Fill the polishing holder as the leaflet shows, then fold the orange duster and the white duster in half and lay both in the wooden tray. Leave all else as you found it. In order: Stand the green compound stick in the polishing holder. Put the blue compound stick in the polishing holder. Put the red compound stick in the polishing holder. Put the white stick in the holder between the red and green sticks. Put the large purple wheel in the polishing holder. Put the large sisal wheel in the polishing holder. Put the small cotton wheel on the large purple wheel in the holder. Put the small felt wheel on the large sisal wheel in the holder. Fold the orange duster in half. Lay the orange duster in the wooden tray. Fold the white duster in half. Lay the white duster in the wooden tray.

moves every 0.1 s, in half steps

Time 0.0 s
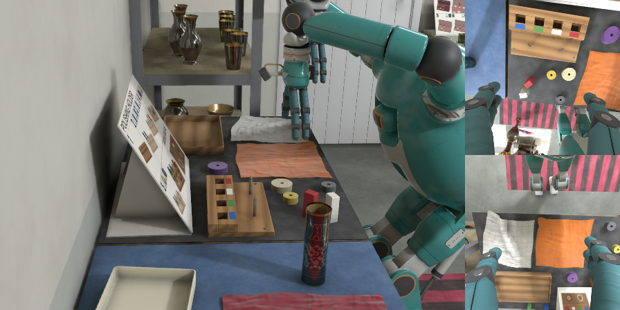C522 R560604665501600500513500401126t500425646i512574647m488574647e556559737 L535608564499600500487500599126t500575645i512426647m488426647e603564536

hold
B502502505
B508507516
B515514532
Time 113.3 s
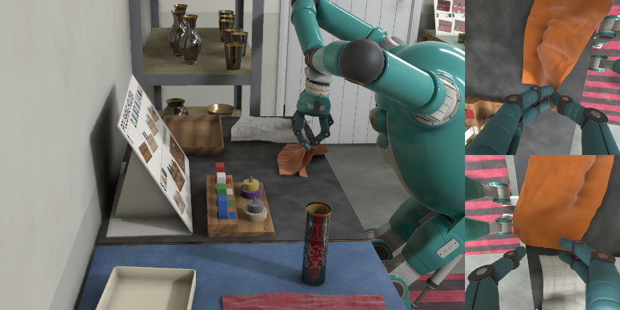C522 R562654666499600500400499497051t500465646i512533646m488533647e560563733 L551642616485599499599515504000t500519643i512508642m488508643e567567544

R500532500
R500526500e492508491
R500516500
hold
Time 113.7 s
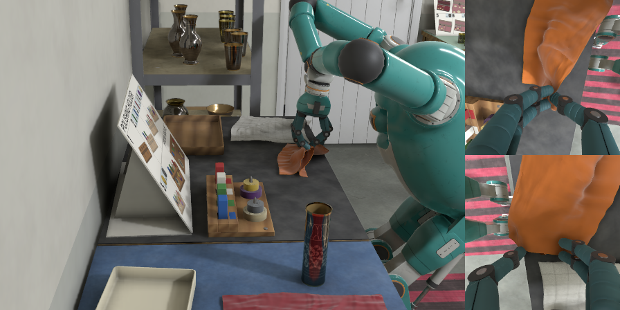C522 R562659666498600500400498497051t500465646i512533646m488533647e558566732 L551642616485599499599515504000t500519643i512508642m488508643e567567544

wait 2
Rt500505500i500495500m500495500
hold
Rt500505500i500495500m500495500
Rt500505500i500495500m500495500
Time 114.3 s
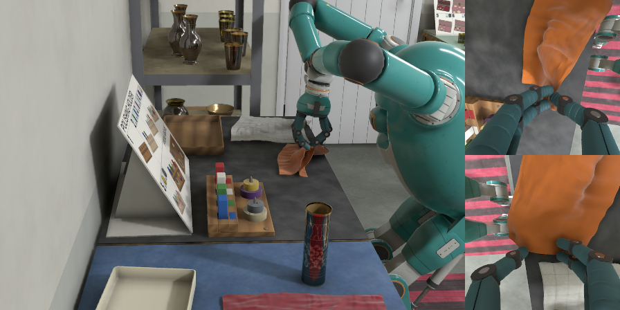C522 R562659666498600500400498497042t500470646i512529647m488529647e558566732 L551642616485599499599515504000t500519643i512508642m488508643e567567544

Rt500505500i500495500m500495500
Rt500506500i500495500m500495500
Rt500506500i500495500m500495500
Rt500505500i500495500m500495500
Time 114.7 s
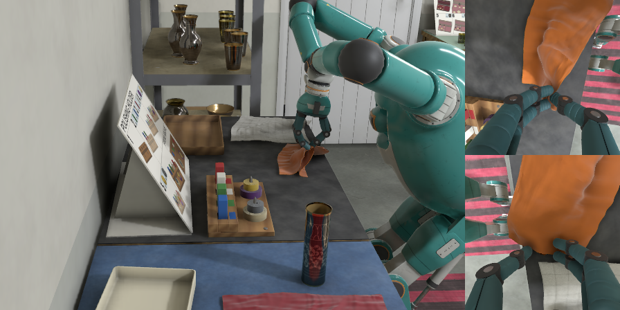C522 R562659666498600500400498497030t500476646i512524647m488524647e558566732 L551642616485599499599515504000t500519643i512508642m488508643e567567544

Rt500505500i500495500m500495500
Rt500505500i500495500m500495500
Rt500505500i500495500m500495500
Rt500505500i500495500m500495500
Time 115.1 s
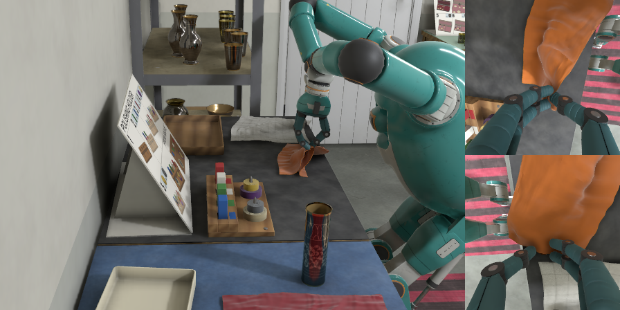C522 R562659666498600500400498497019t500482646i512518647m488518647e558566732 L551642616485599499599515504000t500519643i512508642m488508643e567567544

Rt500505500i500495500m500495500
Rt500505500i500495500m500495500
Rt500505500i500495500m500494500
Rt500505500i500495500m500494500
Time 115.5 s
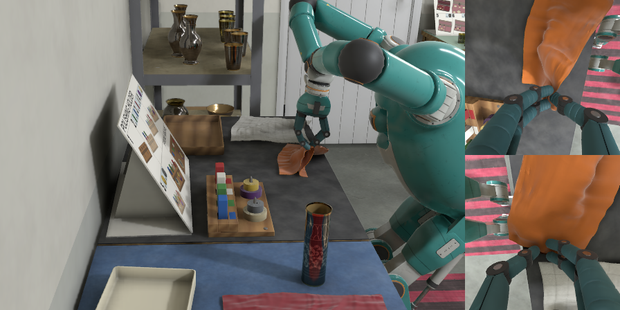C522 R562659666498600500400498497007t500488646i512512647m488512647e558566732 L551642616485599499599515504000t500519643i512508642m488508643e567567544

Rt500505500i500495500m500494500
Rt500506500i500495500m500494500
Rt500506500i500495500m500494500
Rt500506500i500495500m500494500
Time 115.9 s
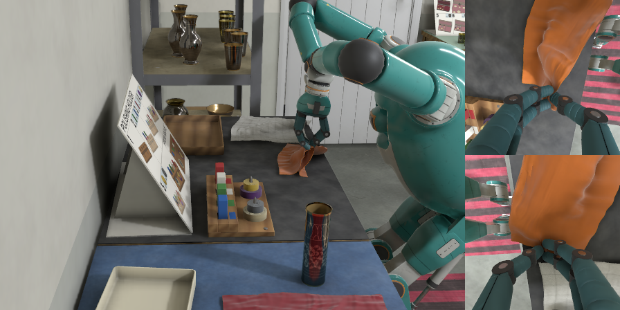C522 R562659666498600500400498497000t500493646i512508647m488506647e558566732 L551642616485599499599515504000t500519643i512508642m488508643e567567544

Rt500505499i500494499m500494499
Rt500503499i500493499
Rt500509496i500493497m500492496
Rt500519490i500485493m500484492
Rt500528483i500478488m500478488
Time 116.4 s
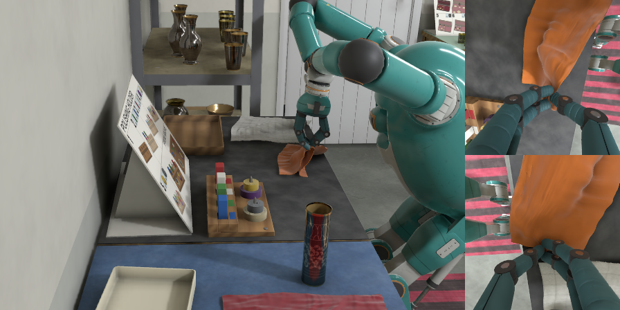C522 R562659666498600500400498497000t500495646i512507648m488502646e559566732 L551642616485599499599515504000t500519643i512508642m488508643e567567544

Rt500529481i500476486m500479488
Rt500527482
Rt500521485i500483490
hold
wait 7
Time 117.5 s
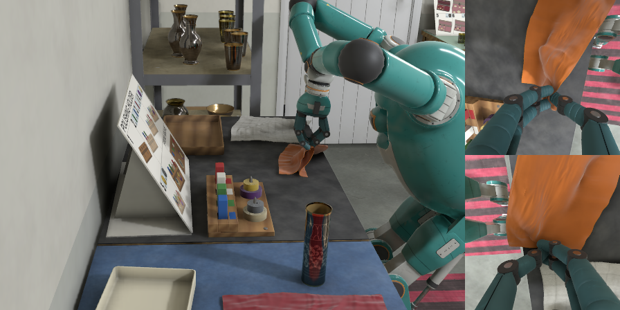C522 R562659666498600500400498497000t500502643i512500645m488499645e558566732 L551642616485599499599515504000t500519643i512508642m488508643e567567544

hold
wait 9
R500482500t500518488i500486492m500485491
R497466500t500508495i500494497m500493496
R478468498499500511500t500490501i500508501m500509500
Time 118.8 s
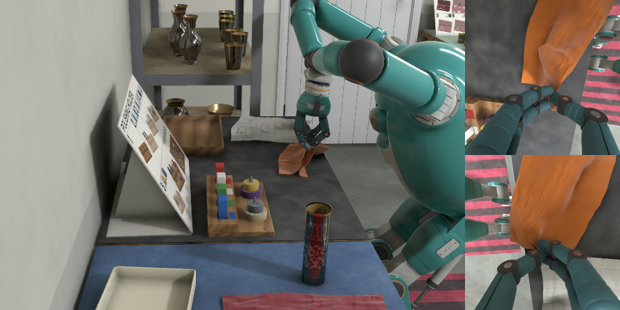C522 R561654666497600500400497497000t500501643i512500645m488500645e560564733 L551642616485599499599515504000t500519643i512508642m488508643e567567544

R458482495499498524500t500490503i500507502m500507502
R447492494500498531500t500484502i500513501m500514501
R445500493500498531500t500490503i500507502m500508502e502488483
R457512494499498524500t500486503i500511502m500512502
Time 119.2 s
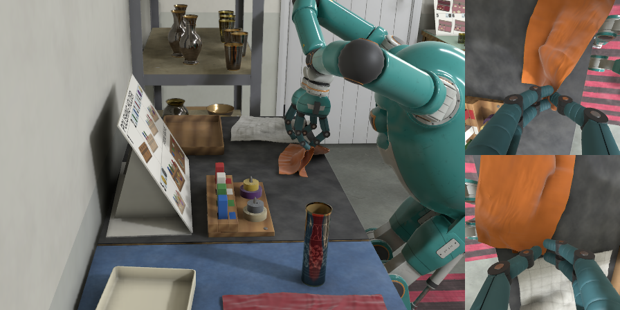C522 R550653664476597499403476495003t500489645i512510646m488510646e561561731 L551642616485599499599515504000t500519643i512508642m488508643e567567544

R473524496500498516500
R489530499
R497528500500500503500
R500516500m500501500
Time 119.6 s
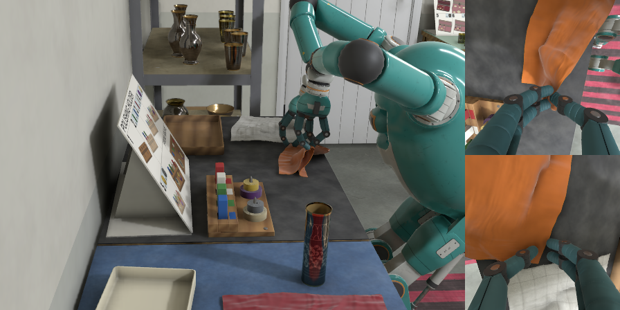C522 R547659664471596499404471495012t500485645i512514647m488514647e558564728 L551642616485599499599515504000t500519643i512508642m488508643e567568544

hold
hold
R484502500t500498501 L494502499
R469502500 L488502502
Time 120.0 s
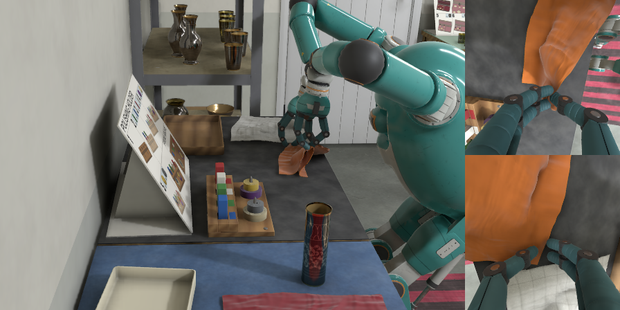C522 R546659664471596499404471495013t500484645i512515647m488515647e558565729 L550642616485599499599515504000t500519643i512508642m488508643e567568544

R459502500 L486504501e498496504
R457504501 L486504501
R456504500 L486504501
R456504500e497504500 L486504501
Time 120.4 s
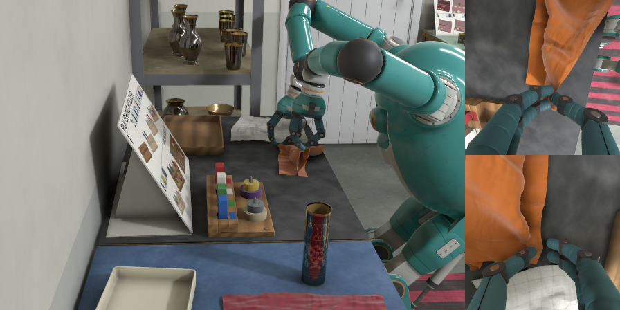C522 R537659664472596499404472495014t500483646i512515647m488515647e558566729 L547643617485599499599515504000t500519643i512508642m488508643e566567545

R456504500 L486504501
R457504501 L486504501
R459504500t500501500 L486504501
R458504498 L484504500
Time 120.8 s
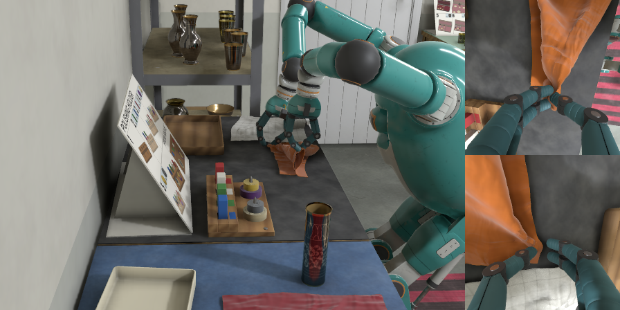C522 R529659664472596499404472495014t500483646i512515647m488515647e557567729 L544644617485599499599515504000t500519643i512508642m488508643e565568545

R458504498 L484504500
R456504500 L486504501
R456504500 L484504503
R457504501t500502500e495506491 L483504501
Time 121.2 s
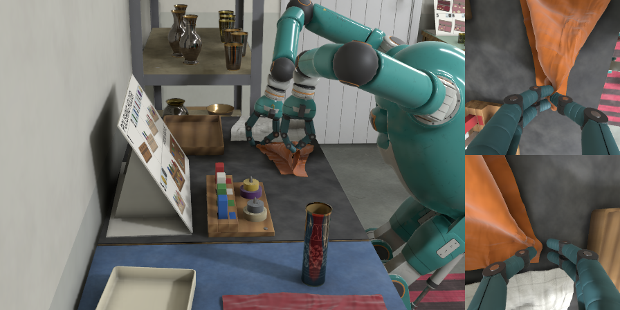C522 R520659663472596499404472495014t500483646i512515647m488515647e556570728 L541645617485599499599515504000t500519643i512508642m488508643e564569546

R459504500 L483504501
R458502498 L483504501
R458500498 L483504501
R459496500 L483504501
